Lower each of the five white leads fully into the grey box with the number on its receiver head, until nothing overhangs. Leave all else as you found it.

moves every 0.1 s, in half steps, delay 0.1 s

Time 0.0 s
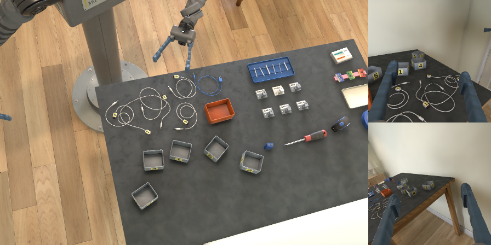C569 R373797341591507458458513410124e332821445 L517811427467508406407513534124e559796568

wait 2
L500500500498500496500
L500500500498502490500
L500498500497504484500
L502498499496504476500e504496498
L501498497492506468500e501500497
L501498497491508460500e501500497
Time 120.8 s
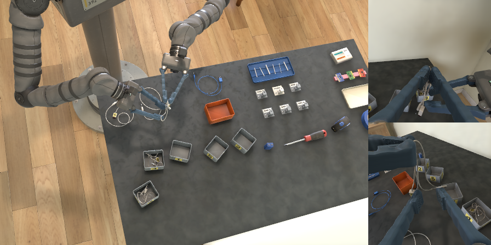C569 R510807374586547478475500403028e383820391 L514785375483521404402500517000e566799505

R392446479502514504500e415456481 L543508494515480524500
R383456459502522505500e406446481 L560512493520470535500
R377464441504528509500e401440485 L575514490524462544500
R375468432504532509500e398432489 L582516492525458550500
R375470427504532509500e396426494 L585516490526454552500
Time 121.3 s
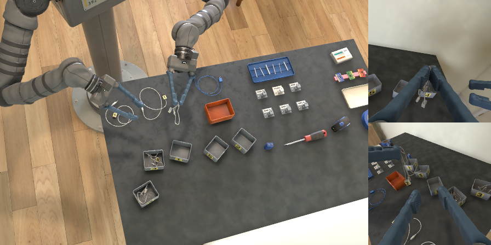C569 R484796366579551466460500408036e361807387 L526788373496532405404473495000e565800502

R375472427504534509500e395420501 L585516490523452551500
R375472427504534509500e396414508 L585516490521450552500
R375470427506534508500e399408515 L585516490519448551500
R375470427506532508500e401404523 L586516492517446552500
R376470429506532508500e410410530 L584516491516444550500
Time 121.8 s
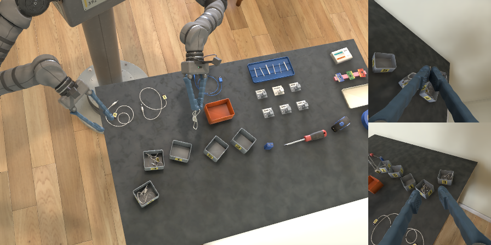C569 R457790351566556450440501420036e339790389 L544791371513548413429444458000e562800496

R379472432506532508500e426432536 L584516493514442551500
R388472437505530506500e448462535 L584516491511440550500
R408478447505526506500e468486527 L584514493510438551500
R432484461504518505500e482498519 L584516493509438549500
R459492477502512504500 L584514493508436547500
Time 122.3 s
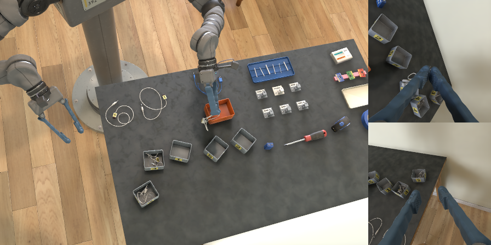C569 R436785340554561441426501433036e329781395 L561794369526561425472431434000e560799488

L584516491505436546500
L582516492505434544500
L583516493503432545500
L583514493502430543500
L583514493499428542500
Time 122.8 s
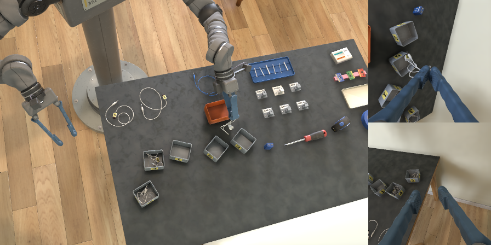C569 R433784338551562440423500436036e328781396 L578798367534574442529433431000e556794477

L582514492498428540500
L578514493499430538500
L567512494499440531500
L551508497499452522500
L531506497498470514500
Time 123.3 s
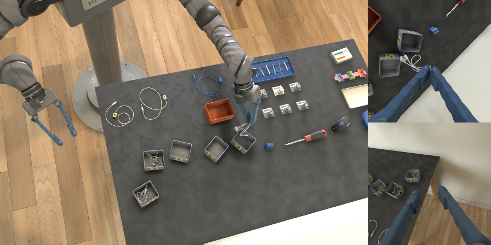C569 R433784338551562440423500436036e328781396 L595801366535585461576450459000e551781464

L519502498498484505500
hold
L502500499500498500500
L500500500
hold
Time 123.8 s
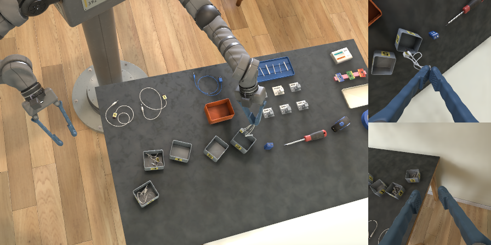C569 R433784338551562440423500436036e328781396 L597801366535586463580452465000e551779463

hold
hold
hold
hold
hold
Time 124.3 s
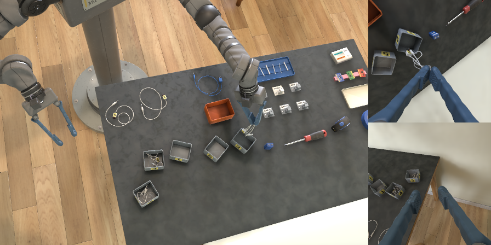C569 R433784338551562440423500436036e328781396 L597801366535586463580452465000e551779463

hold
hold
hold
hold
hold
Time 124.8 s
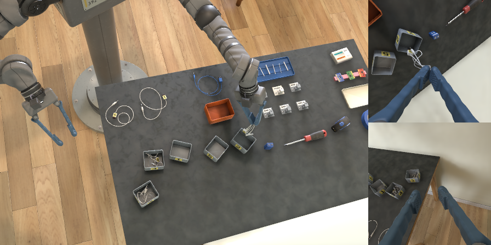C569 R433784338551562440423500436036e328781396 L597801366535586463580452465000e551779463

hold
hold
hold
hold
hold
